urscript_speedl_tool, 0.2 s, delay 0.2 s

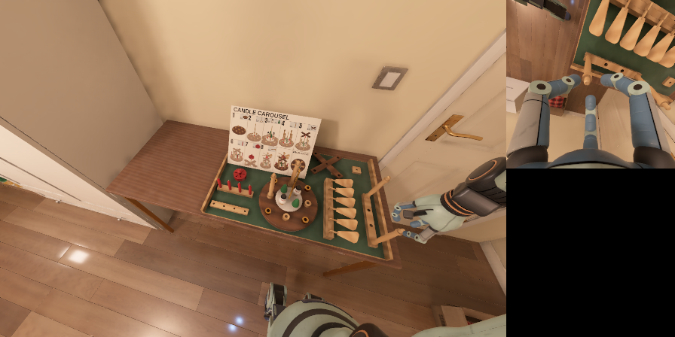R 472 519 167, 0 100 1, 40 -1 92, 35, tips 0 -26 146, 22 13 147, -22 13 147. Base. Camera 744, 0 80 59, 100 0 0

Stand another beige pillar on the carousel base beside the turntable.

speedl(in_tool([0.002, -0.002, 0.031, 0.00, 0.00, 0.00]), a=5)
rq_move(191)
set_thumb([0.000, 0.000, 0.000])
set_index([0.000, 0.000, 0.000])
set_middle([0.000, 0.000, 0.000])
set_base([0.000, 0.000, 0.00])
